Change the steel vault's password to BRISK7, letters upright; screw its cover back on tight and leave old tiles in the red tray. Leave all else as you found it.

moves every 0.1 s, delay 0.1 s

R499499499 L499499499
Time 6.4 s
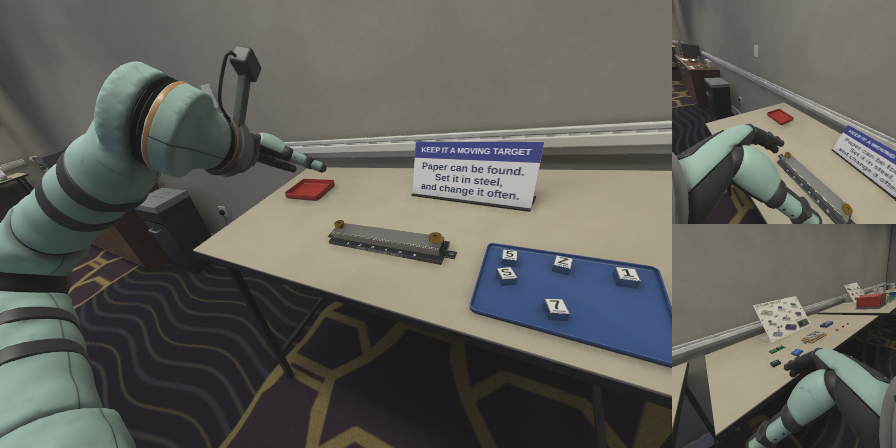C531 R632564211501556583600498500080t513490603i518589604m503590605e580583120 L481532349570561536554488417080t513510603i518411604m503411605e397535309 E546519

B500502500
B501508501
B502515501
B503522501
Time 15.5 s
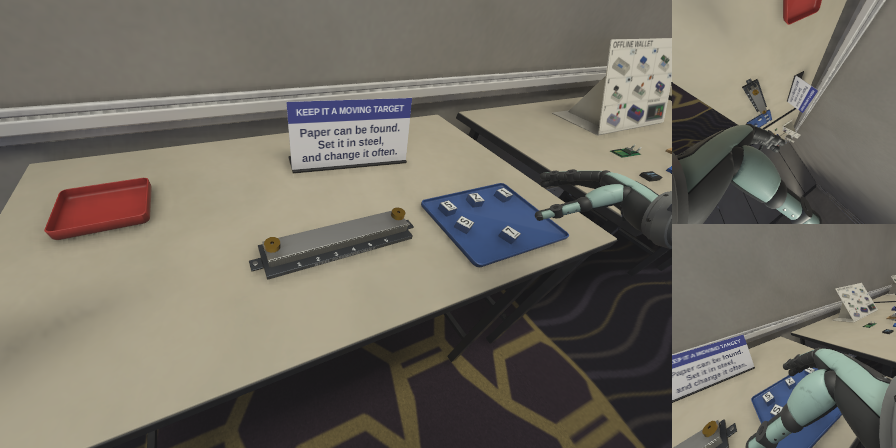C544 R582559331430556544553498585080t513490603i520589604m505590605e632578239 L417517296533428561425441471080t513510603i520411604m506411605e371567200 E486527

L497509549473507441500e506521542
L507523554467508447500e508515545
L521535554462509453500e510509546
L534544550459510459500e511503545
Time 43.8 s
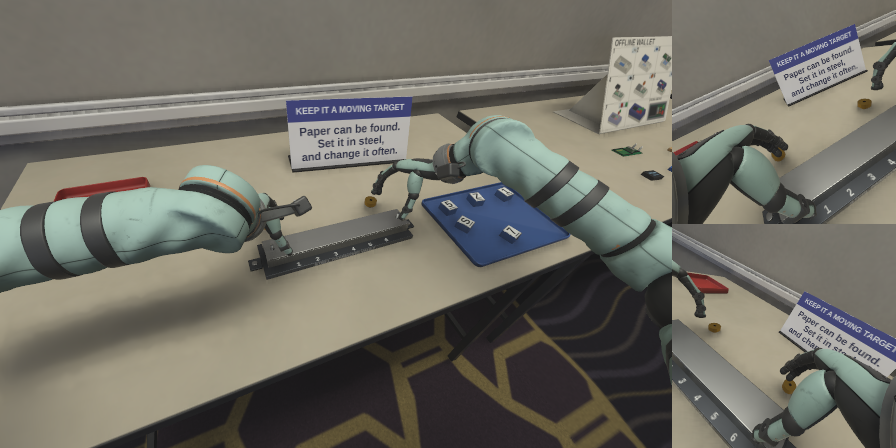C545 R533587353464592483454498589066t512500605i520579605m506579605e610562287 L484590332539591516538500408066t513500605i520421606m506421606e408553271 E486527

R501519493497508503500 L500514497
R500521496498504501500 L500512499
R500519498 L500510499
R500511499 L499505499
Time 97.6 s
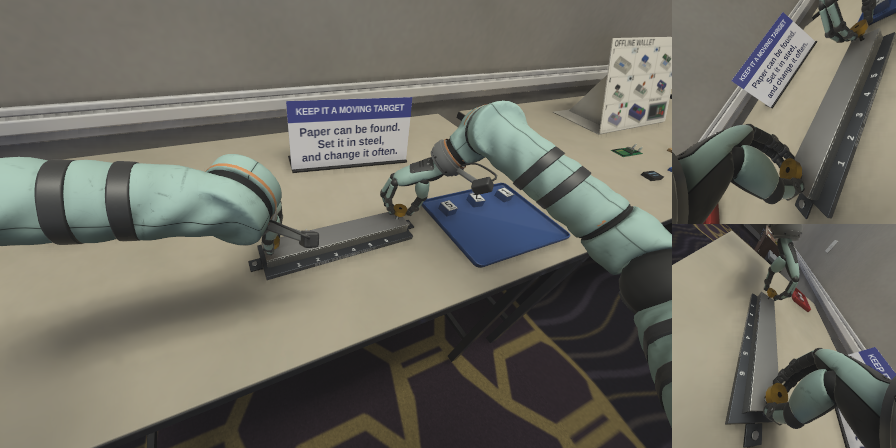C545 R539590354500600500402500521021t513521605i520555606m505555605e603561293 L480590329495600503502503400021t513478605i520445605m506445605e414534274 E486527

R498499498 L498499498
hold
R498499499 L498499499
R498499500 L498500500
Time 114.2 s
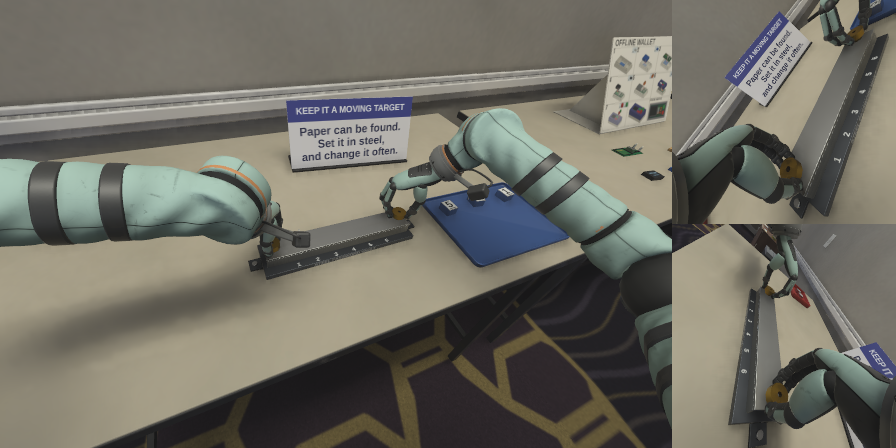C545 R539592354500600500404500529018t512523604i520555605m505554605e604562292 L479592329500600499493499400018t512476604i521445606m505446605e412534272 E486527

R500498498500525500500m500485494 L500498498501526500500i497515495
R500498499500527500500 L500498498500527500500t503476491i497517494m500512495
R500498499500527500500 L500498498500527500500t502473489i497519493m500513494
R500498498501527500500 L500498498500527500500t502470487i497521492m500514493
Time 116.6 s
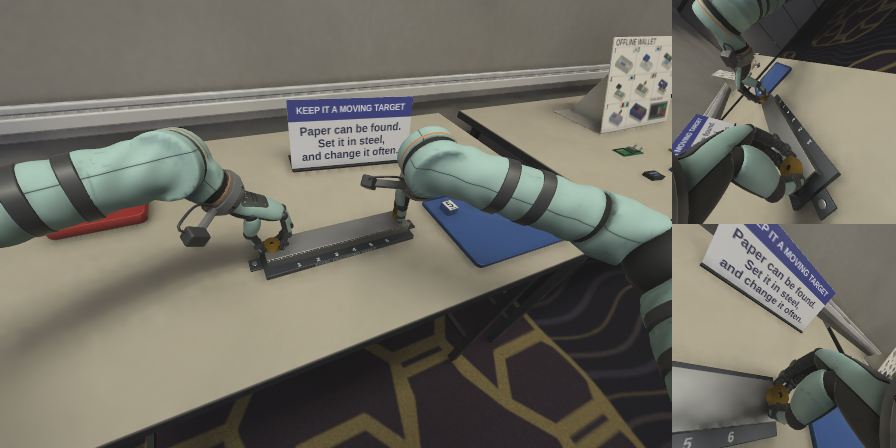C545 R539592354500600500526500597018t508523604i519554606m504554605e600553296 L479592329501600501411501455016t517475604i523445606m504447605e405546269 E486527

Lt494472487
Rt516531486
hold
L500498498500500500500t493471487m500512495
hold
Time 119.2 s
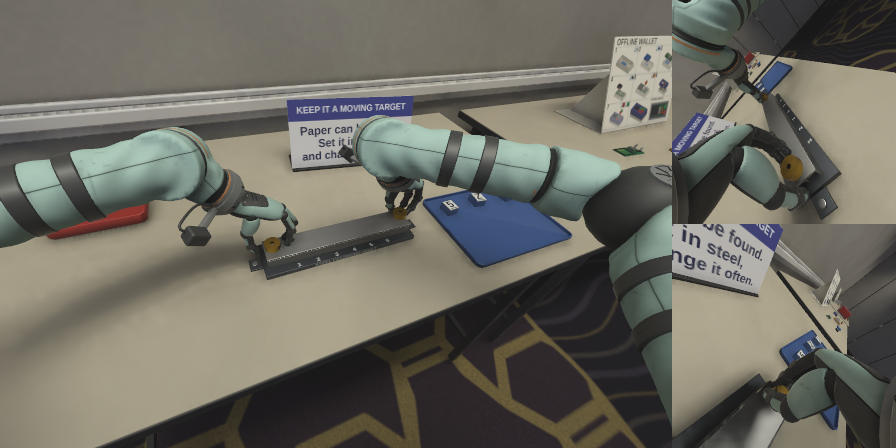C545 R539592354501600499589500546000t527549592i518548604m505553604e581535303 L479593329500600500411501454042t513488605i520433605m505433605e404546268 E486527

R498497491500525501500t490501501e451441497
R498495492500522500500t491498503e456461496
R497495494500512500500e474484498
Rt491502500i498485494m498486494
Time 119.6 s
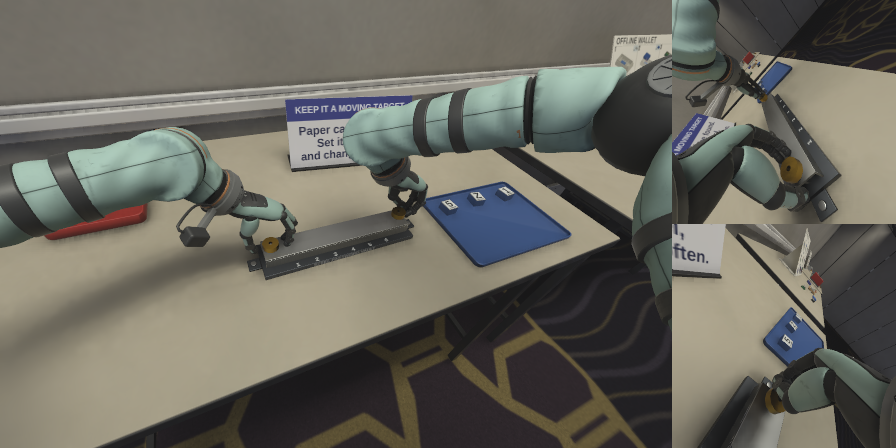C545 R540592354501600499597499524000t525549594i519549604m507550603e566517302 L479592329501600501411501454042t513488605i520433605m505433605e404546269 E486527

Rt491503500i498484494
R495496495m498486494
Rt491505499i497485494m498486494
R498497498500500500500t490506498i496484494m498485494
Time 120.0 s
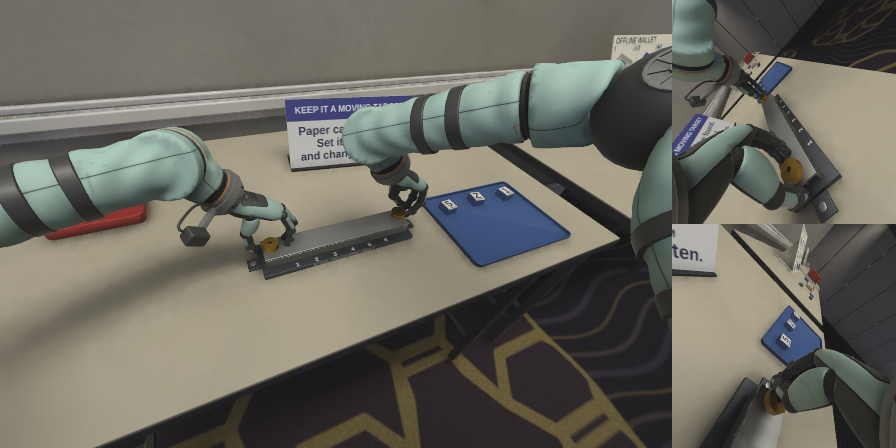C545 R540592354501600499597499523000t526548595i520547605m506549604e565516302 L479592329500600501411501454042t513488605i520433605m505433605e404546269 E486527

Rm498485493
Rt492507497i499483493m499486493
Rt492508496m499486492
Rt493508495i499483493
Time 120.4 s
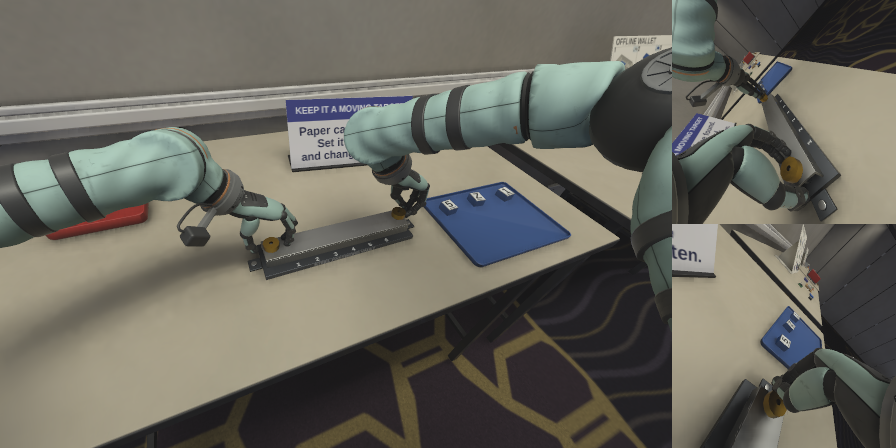C545 R540592355501600499597499523000t523549596i516546605m504546604e566517302 L479592329501600501411501454042t513488605i520433605m505433605e404546269 E486527

R499497498500500500500t493503497i500486495m500488494
Rt492496501i501490498m502492497
Rt491490503i501495499m503497499
Rt492485505i504499501m503501501
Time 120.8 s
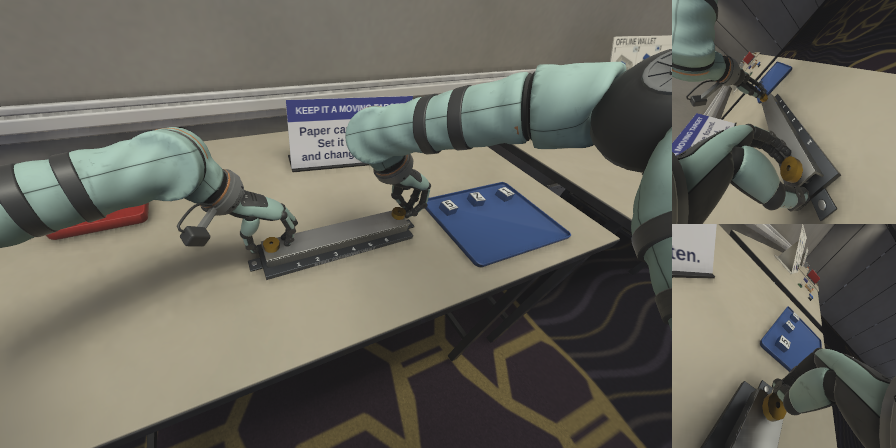C545 R541592355501600500597499523000t524544597i517545606m505545605e566517302 L479592330501600501411501454042t513488605i520433605m505433605e404547269 E486527

Rt491486504
Ri501500500
R496499498t491488504
hold
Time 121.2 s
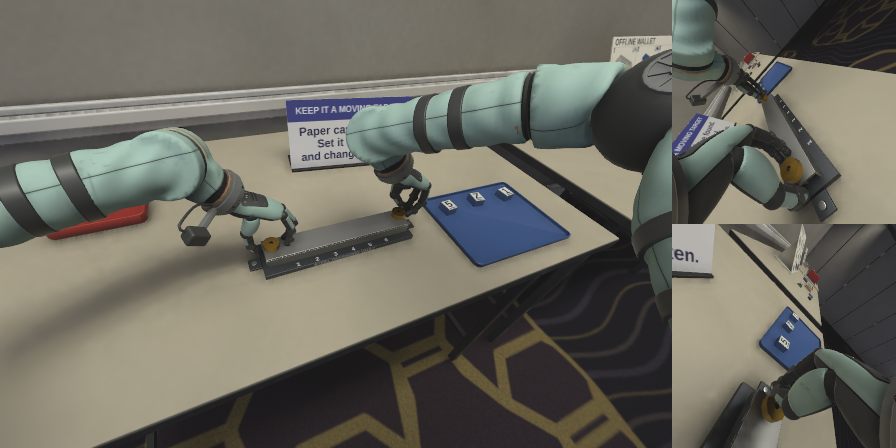C545 R541592356501600500597499522000t522542596i518547607m505545605e566517302 L479592330501600501411501454042t513488605i520433605m505433605e404547269 E486527

Rt494487505i500499500m500501500
Rt493482505i501508501m500508500
Rt492473506i501516502m500517501
Rt492469506i500519501m500520501
Rt491467506i500515500m500515500
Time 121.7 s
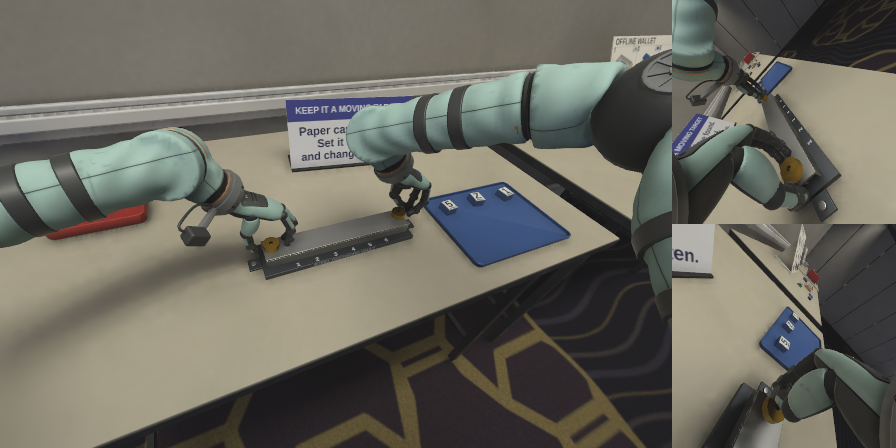C545 R542592356501600500598499522008t521539595i519560609m505559606e566517302 L479592329500600501411501454042t513488605i520433605m505433605e404547269 E486527

Rt489463507i501510499
Rt487459507i501507499
Rt485455506i501506499
Rt483452503i501505498
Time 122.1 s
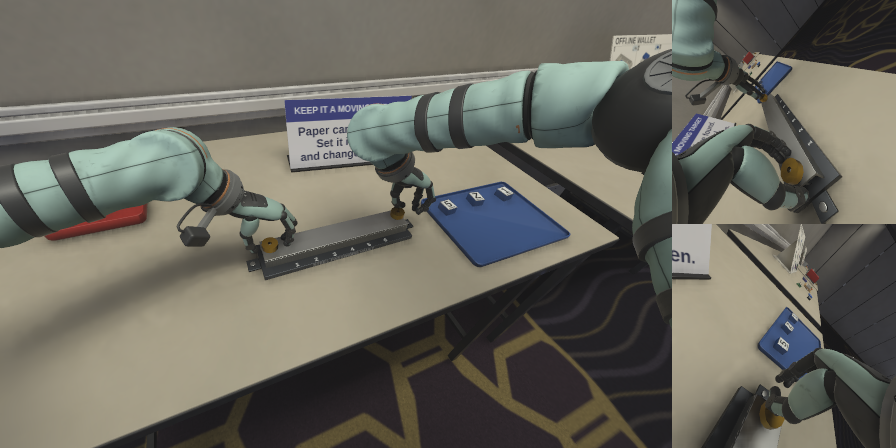C545 R542591356501600500598499522019t521535597i519566609m505567605e566517302 L479592329500600501411501454042t513488605i520433605m505433605e403547269 E486527

Rt482448500i501504498
Rt480446497
Rt479446496i500499497
Rt479448496i500498498
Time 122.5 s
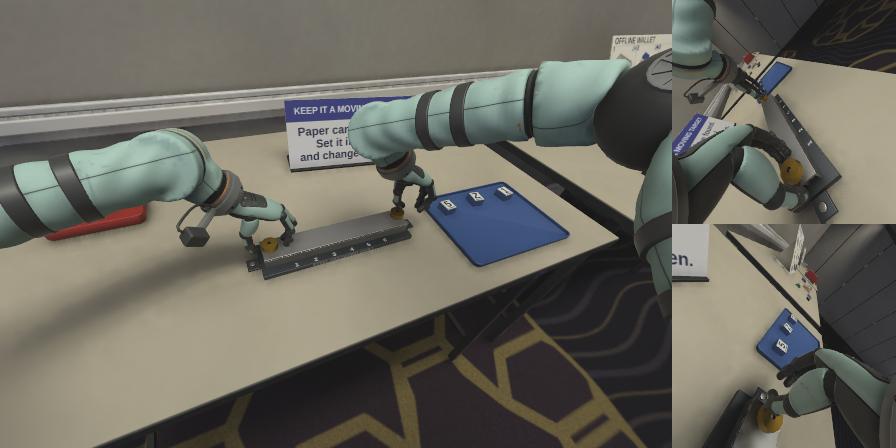C545 R542590357501600501598499522022t519533602i520569607m505567605e566516302 L478593330500600501411501454042t513488605i520433605m505433605e403547269 E486527

Rt479450495
R488504491499491501500t479451495
R487505490498473501500t478453495
R487504489498459501500t478453497
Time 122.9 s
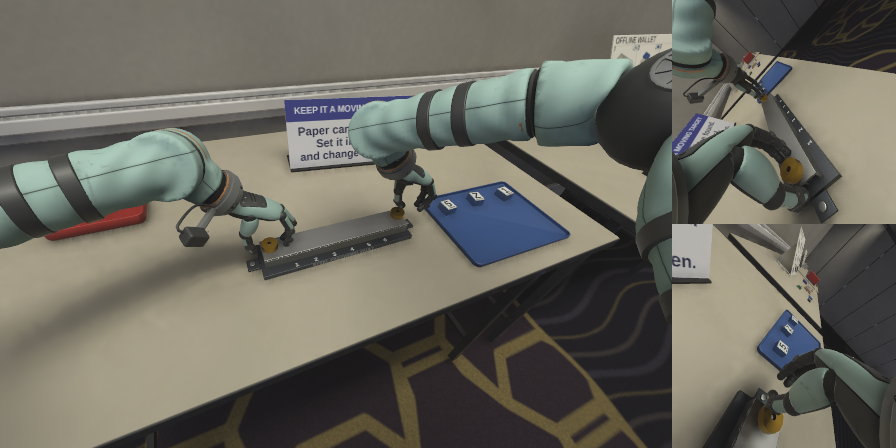C545 R542590357501600501595499531019t519535601i520567605m505567605e570516301 L478593329500600501411501454042t513488605i520433605m505433605e403547269 E486527

R489504488498453501500t477453498
R491504488498452500500t478453499
R493503487499452500500t478453500
R494502487499452501500t478453500
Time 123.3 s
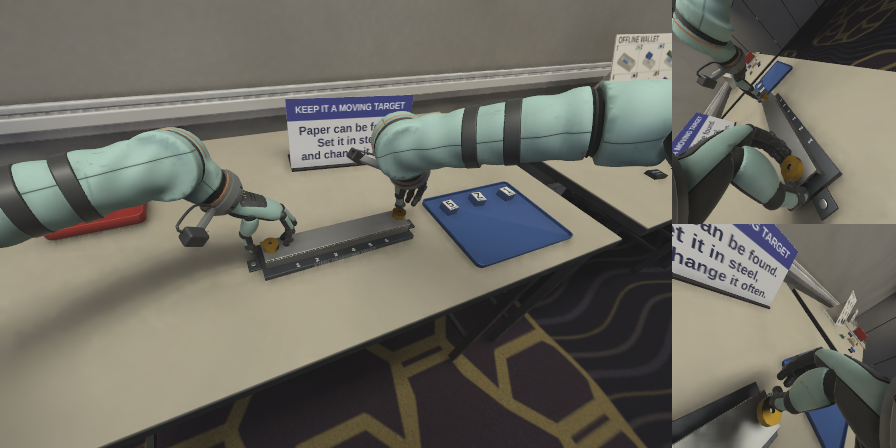C545 R541591356501600500555499584013t515541598i520567605m505567605e588519295 L479592329501600501411501454042t513488605i520433605m505433605e404546268 E486527

R497502487498452501500t480454501
R499501487499453500500t483453502
R501501487499453500500t486452503e525510486
R503501488499453500500t490451504e518508489
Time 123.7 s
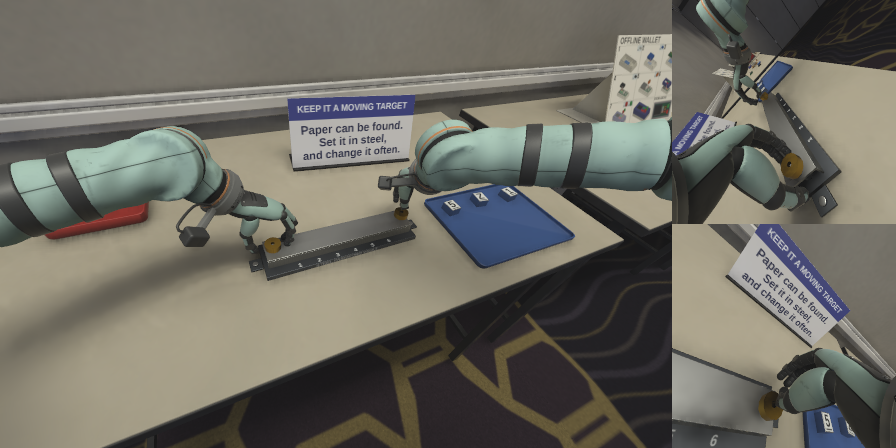C545 R540591355501600499487501599010t508544595i520567605m505567605e603524289 L480592329501600501411501454042t513488605i520433605m505433605e405546267 E486527

R504500489499453501500t493451505
R504499491499454501500t497450506
R504500493500455501500t501452506
R500500499501461502500t510485502i500496500m500496500
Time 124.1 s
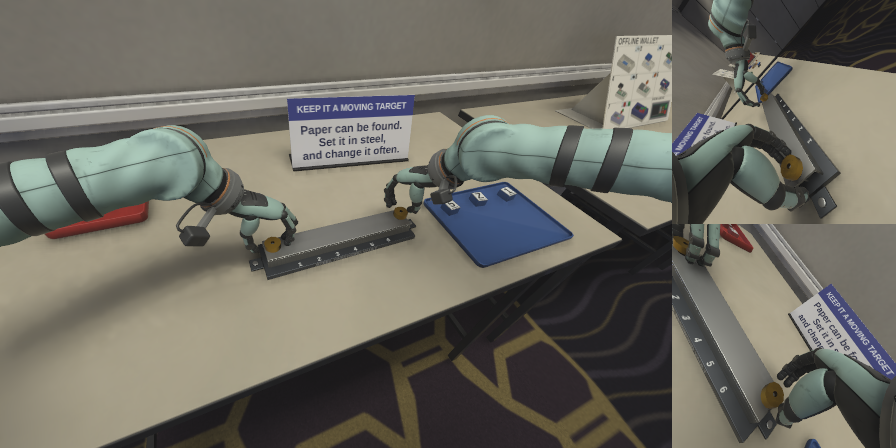C545 R540591354502600499426503568048t501506602i520567605m505567605e607530289 L479592329501600501411501454042t513488605i520433605m505433605e404546269 E486527

R498500502500479501500t511501503i500495500m500495500
Rt508506503m500495500
Rt504506501i500496500m500495500
Rt502505500i500496500m500495500
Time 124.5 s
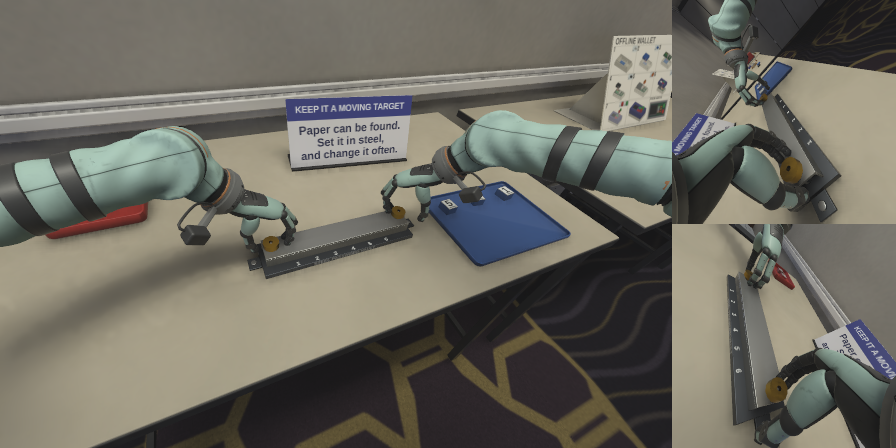C545 R540592354501600499411502545047t512502604i520562605m505562605e606532290 L479592330501600501411501454042t513488605i520433605m505433605e405546269 E486527

R500498498t501506500i500496500m500495500
Rt500506500i500501500m500495500
Rt500507500i500501500m501500500
Rt500506500m500501500
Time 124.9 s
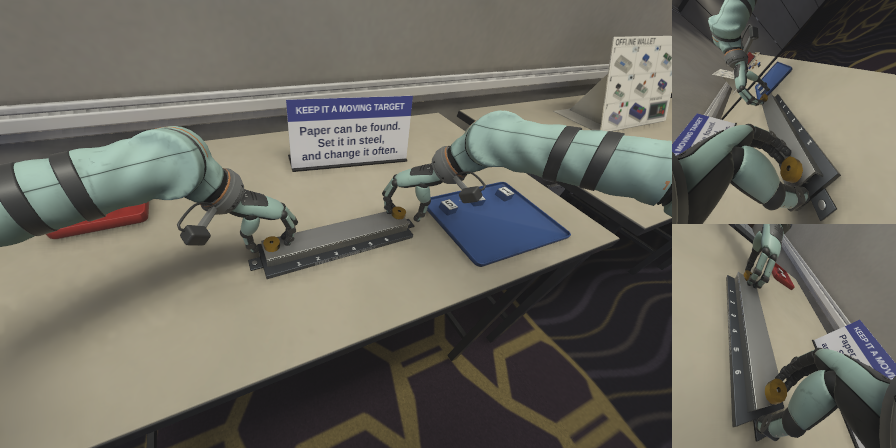C545 R540592355501600499411501545038t513509604i520561605m505557606e606533290 L479592330501600501411501454042t513488605i520433605m505433605e405546270 E486527

Rt500506500
Rt500506500
Rt500505500
Rt500505500
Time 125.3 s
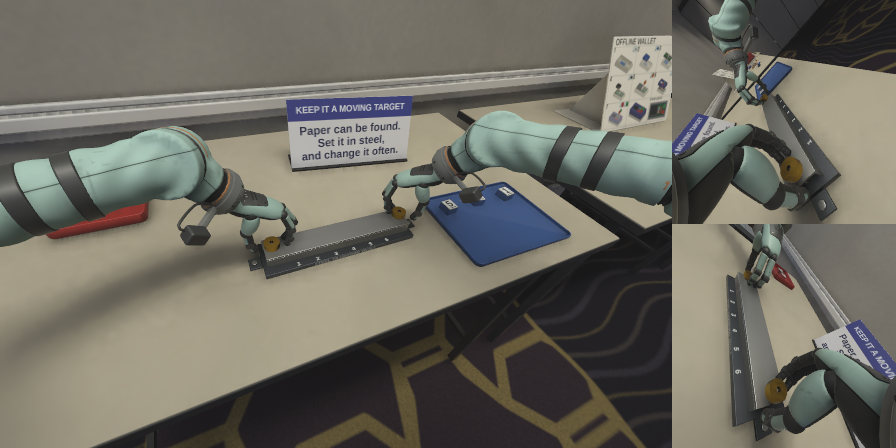C545 R540592355501600499411501545031t513517604i520562605m505559606e606533290 L479592330501600501411501454042t513488605i520433605m505433605e405546270 E486527

Rt500504500
Rt500504500
Rt500504500
Rt500504500
Rt500504500
Rt500503500
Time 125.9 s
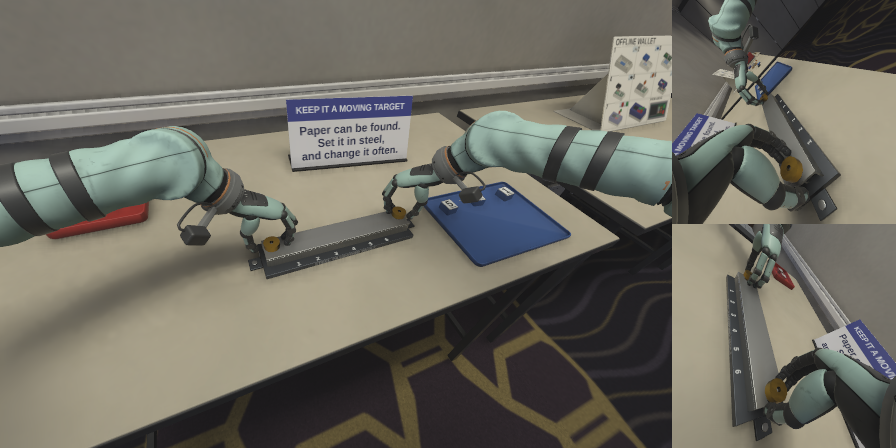C545 R540592355501600499411501545024t513524604i520562605m505559606e606533290 L479592330501600501411501454042t513488605i520433605m505433605e405546270 E486527

Rt500503500
Rt500503500
Rt500501500i500498500m500498500
Rt501511497i499493499m500493498
Rt501518493i499490498m500490496
R499498499500504500500t502520492i499489498m500489496
R499498499500514500500t502520492i499490497
R499498498501523500500t503521492i499488497m499489496
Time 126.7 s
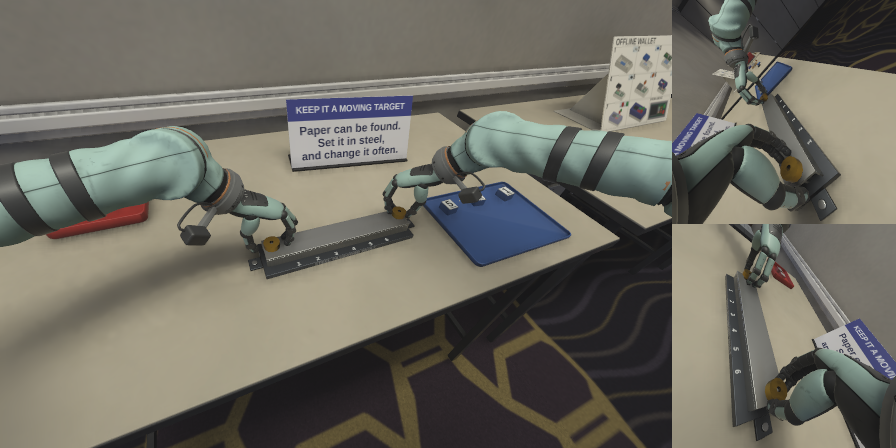C545 R540592355501600499414501550018t512527604i520560605m506556605e606531289 L479592330501600501411501454042t513488605i520433605m505433605e404546269 E486527

R500498498501527500500t505523491i498488497m499488496
R499498499500527500500e494486499
R499498499500527500500t508525489i497486496m500490496
R498498498500527499500t509527486i498485495m500491496
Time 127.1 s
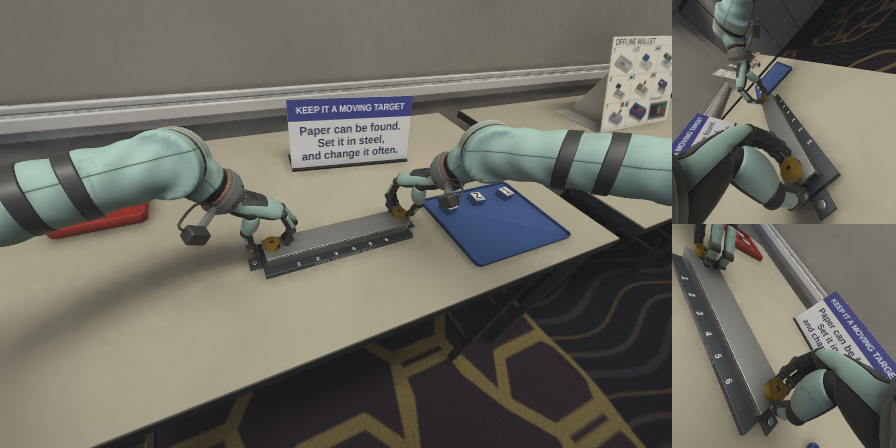C545 R540592355501600499440501580013t509529603i520558605m505551604e606526288 L479592330501600501411501454042t513488605i520433605m505433605e404547270 E486527

R497498498500527499500
R497497498500523500500t511527487i497483495m499490496
R497497499501512500500t509525488i497485496m499491496
hold
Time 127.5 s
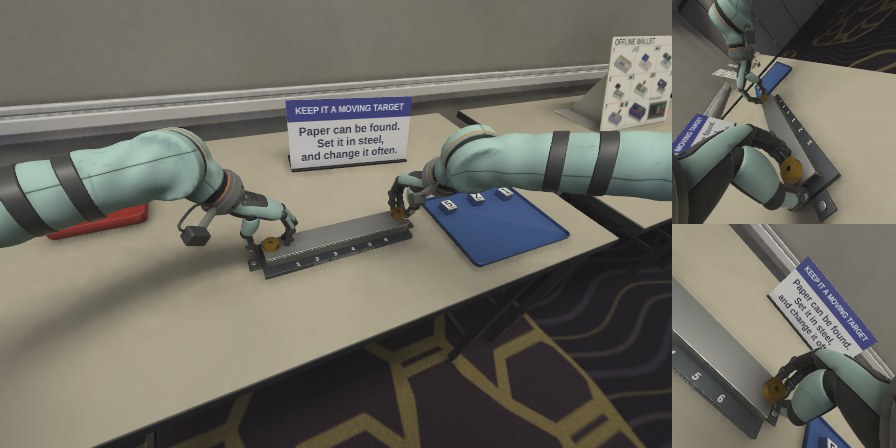C545 R540592355500600500471501596004t505534601i522557605m504546602e603524289 L479592330501600501411501454042t513488605i520433605m505433605e404547270 E486527

R497497498500501500500t511524488i496484495m500493497
hold
hold
R499498498
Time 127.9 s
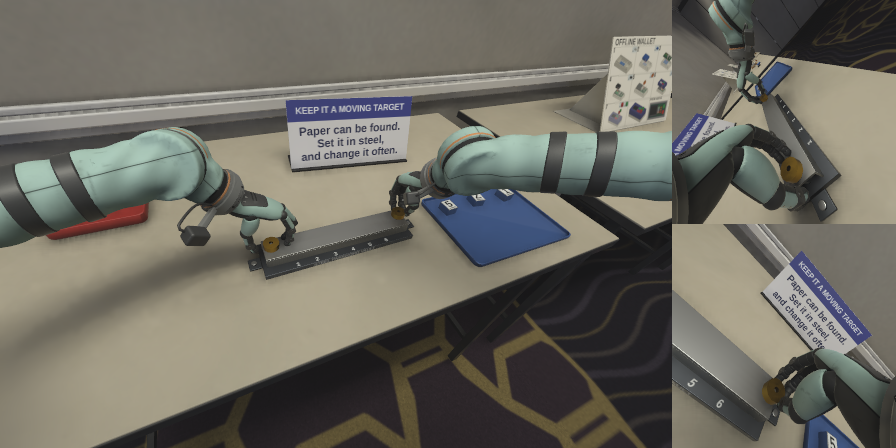C545 R540592355500600500472500596001t504537600i521556605m504545602e603524289 L479592330501600501411501454042t513488605i520433605m505433605e404547269 E486527

hold
Rt511521490i499484495m500494497
hold
Rt510520490
Rt509509496i498492497m500500499
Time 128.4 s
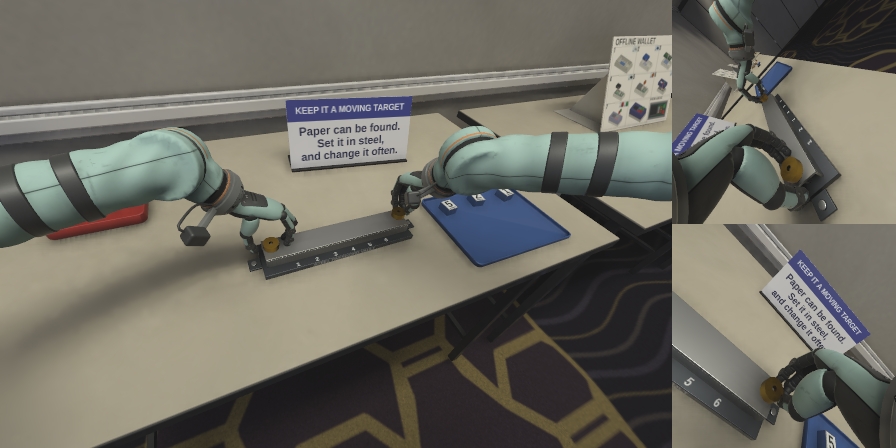C545 R541592355500600500473500596000t505538601i521555605m505546603e603524289 L479592330501600501411501454042t513488605i520433605m505433605e404547269 E486527

R496498497500499500500t508488503i499503500m500512502
Rt506475503i500511500m500520502
Rt507473503i500511500
Rt509476501i500509500
Rt504489500i500503500
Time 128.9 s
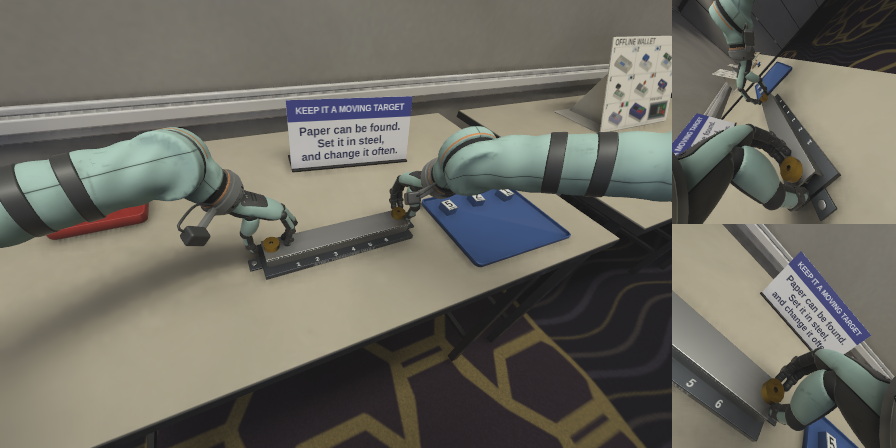C545 R540592355500600500472500596036t511516604i520565605m505564605e604524289 L479592330501600501411501454042t513488605i520433605m505433605e404547270 E486527

Rt501498500
R500499499499496500500t499503500
R499498498499479499500
R498498498499462499500
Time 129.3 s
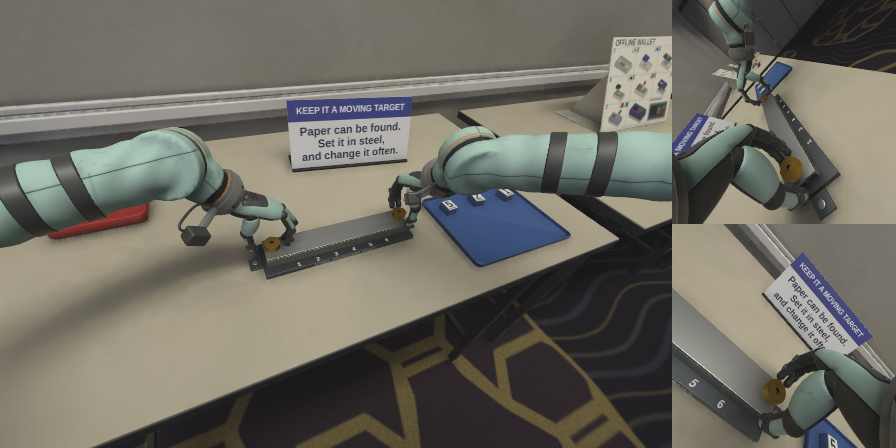C545 R540592355501600499465501594043t513510604i520567605m505566605e605525289 L479592330501600501411501454042t513488605i520433605m505433605e405547270 E486527

R500498499499455500500
R500497500500454501500
R499497500500454501500
R499498499500458501500
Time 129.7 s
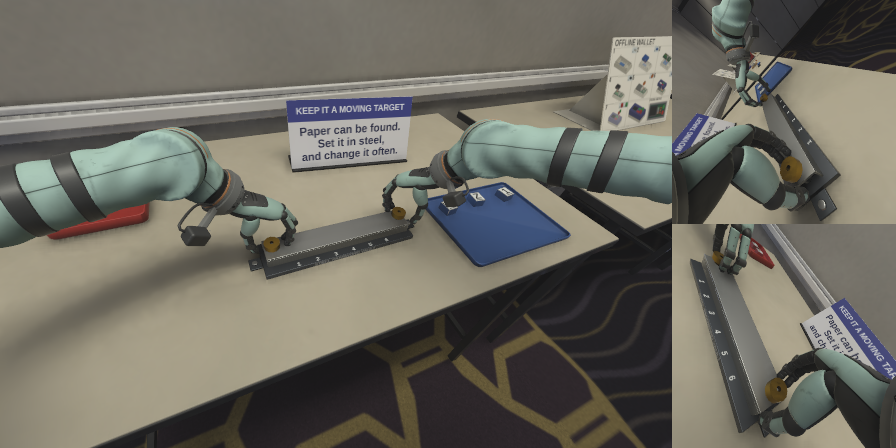C545 R540592355502600499415502552042t513511604i520567605m505566605e605532291 L479592330501600501411501454042t513488605i520433605m505433605e404547270 E486527

R498498498500475502500
hold
hold
R500498498t500503500i500497500m500497500
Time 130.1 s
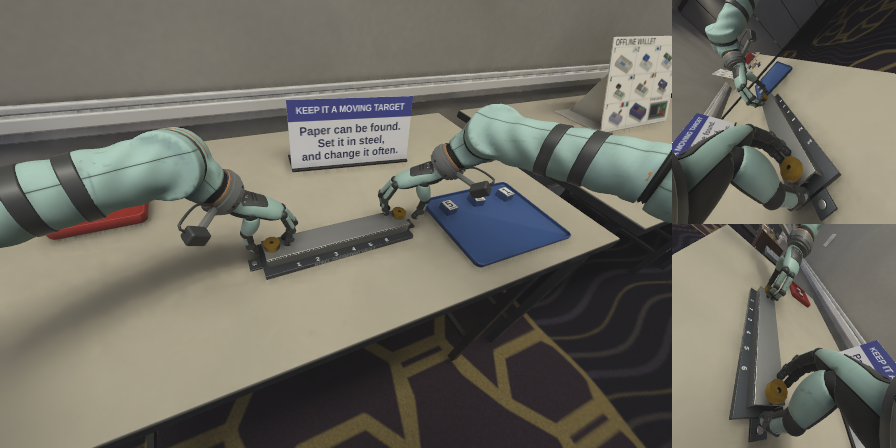C545 R540592355500600499403501524042t513511604i520567605m505566605e604535292 L479592330501600501411501454042t513488605i520433605m505433605e405547269 E486527

Rt500505500i500495500m500495500
hold
Rt500504500i500495500m500495500
Rt500503500i500495500m500495500
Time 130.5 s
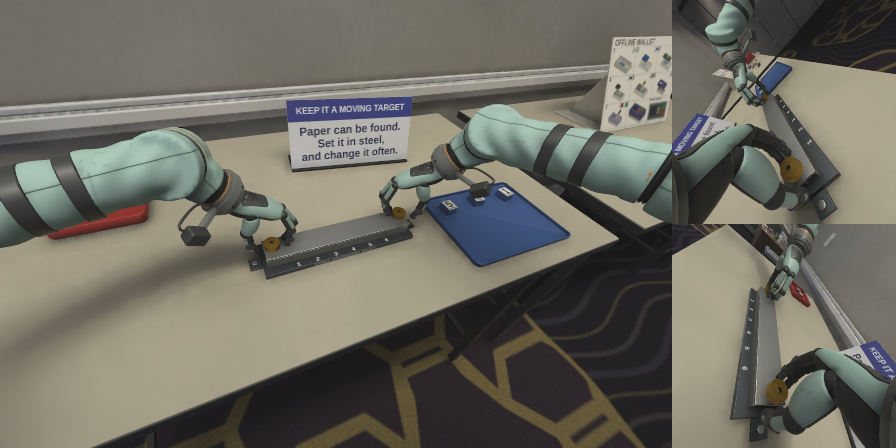C545 R540592355500600499403501524034t513516604i520562605m505562605e604535292 L479592330501600501411501454042t513488605i520433605m505433605e405547270 E486527

Rt500503500m500495500
Rt499503500i500501500m500495500
Rt499503501m501500500
Rt500503501m500501500
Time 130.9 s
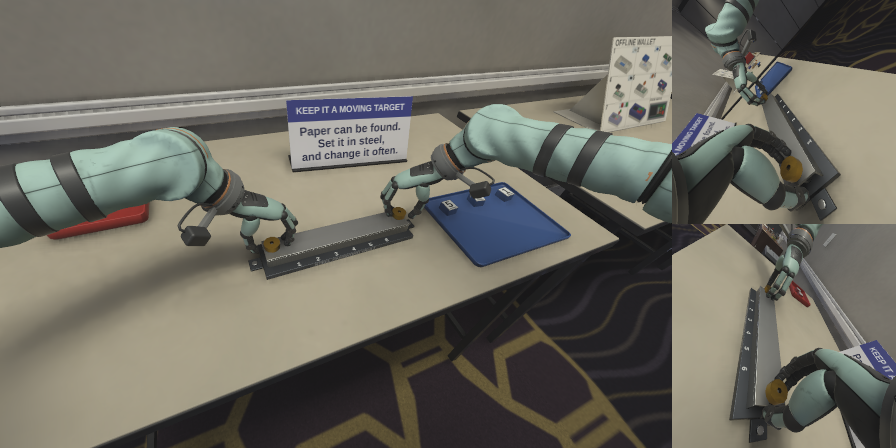C545 R540592355500600499403501524028t513519604i520561605m505557606e604535292 L479592330501600501411501454042t513488605i520433605m505433605e405547270 E486527

Rt500504500
Rt500505500
Rt500505500
Rt500504500
Rt500505500
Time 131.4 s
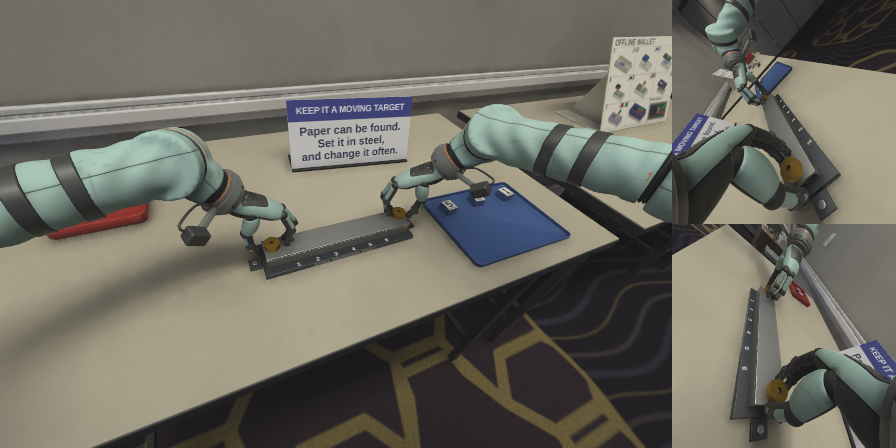C545 R540592355500600499403501524023t513525605i520562605m505559606e604535293 L479592330501600501411501454042t513488605i520433605m505433605e405547270 E486527

Rt500501500m500499500
Rt501509497i499495499m500494498
Rt501514495i499492499m500492497
Rt501515494i499492498m500492497
R499498499501502500500t502518493i499491498m500491497
R499498499501512500500t502520492i499490498m500490497
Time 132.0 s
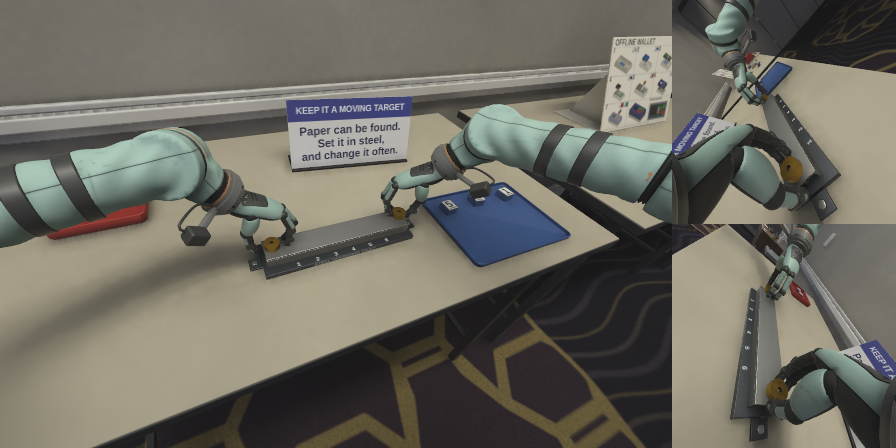C545 R540592355500600500404501528018t513527604i520560605m505557605e604535292 L479592330501600501411501454042t513488605i520433605m505433605e404547270 E486527

R500498499500522499500e503488495
R500498499500526499500t503521492i498490498m499490496
R499498499500527499500t505522491i498489497m499488495
R500498499500527500500t507525489i497488497m499487495
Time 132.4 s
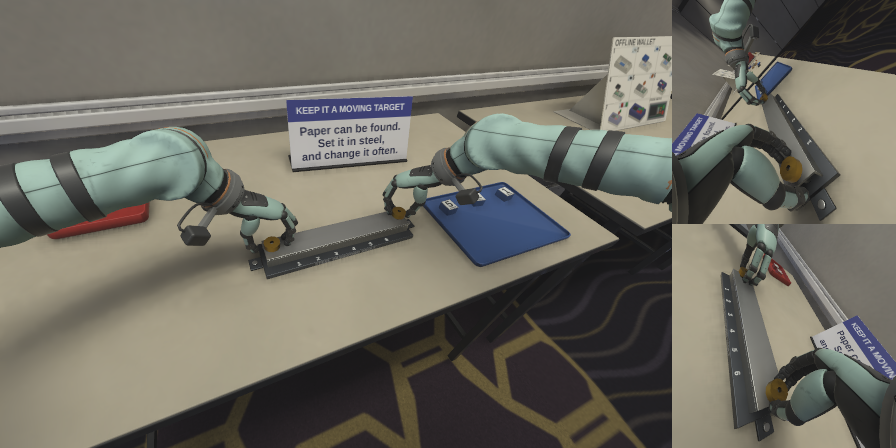C545 R540592355501600499419502558017t508528604i521558605m506557605e606529290 L479592330501600501411501454042t513488605i520433605m505433605e405547270 E486527

R500498500501527500500t510528487i497487496m499485494
R500498499501527500500t511528487i497486496
R498497498500525500500t511528486i497483495m500490496
R497497498500515500500m500492497
